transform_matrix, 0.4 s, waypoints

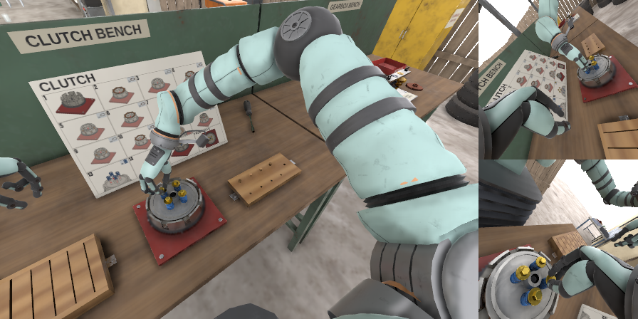R 471 -38 128, 0 0 -100, -42 91 0, 5, tips 13 30 103, 21 45 105, 5 50 106. L 477 176 222, 0 -1 -100, -61 79 -1, 5, tips 13 -27 105, 13 -52 106, 6 -37 62. Base. Head -29 41. Camera 116 -40 551, 60 -37 -71, -48 -87 5
right matrix: -0.905 -0.425 0.001 0.471 -0.425 0.905 0.000 -0.038 -0.001 -0.001 -1.000 0.128; gripper: 0.005; thumb: 0.013 0.030 0.103; index: 0.021 0.045 0.105; middle: 0.005 0.050 0.106
left matrix: -0.790 -0.613 0.001 0.477 -0.613 0.790 -0.008 0.176 0.004 -0.007 -1.000 0.222; gripper: 0.005; thumb: 0.013 -0.027 0.105; index: 0.013 -0.052 0.106; middle: 0.006 -0.037 0.062
base: 0.000 0.000 0.000
head: -0.509 0.708

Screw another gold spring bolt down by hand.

right matrix: -0.895 0.447 -0.005 0.472 0.447 0.895 -0.001 -0.038 0.004 -0.003 -1.000 0.127; gripper: 0.000; thumb: 0.015 0.045 0.098; index: 0.018 0.035 0.102; middle: 0.004 0.038 0.101
left matrix: -0.790 -0.613 0.000 0.478 -0.613 0.790 -0.007 0.176 0.004 -0.006 -1.000 0.221; thumb: 0.013 -0.028 0.105; middle: 0.005 -0.037 0.062
